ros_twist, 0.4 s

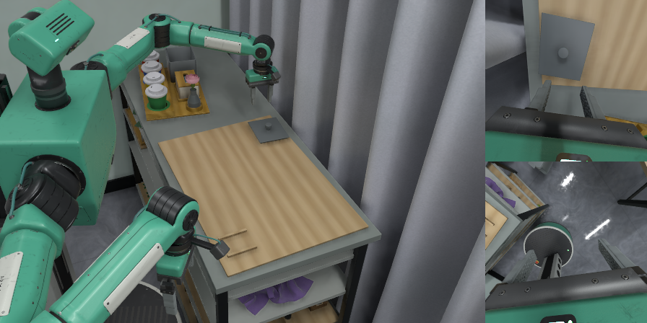R 356 -372 259, -1 0 -100, -23 -97 0, 110. L 591 549 124, 0 1 -100, -96 -27 0, 52. Base. Camera 450 -998 1080, 4 78 -63, 100 -4 1

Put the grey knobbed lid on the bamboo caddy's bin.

right_twist: {linear: {x: 0.000, y: -0.001, z: 0.000}, angular: {x: 0.00, y: 0.00, z: 0.00}}
right_gripper: {position: 0.110}
left_twist: {linear: {x: 0.067, y: -0.060, z: -0.027}, angular: {x: 0.00, y: 0.00, z: 0.00}}
left_gripper: {position: 0.052}
cmd_vel: {linear: {x: 0.000, y: 0.000}, angular: {z: 0.000}}
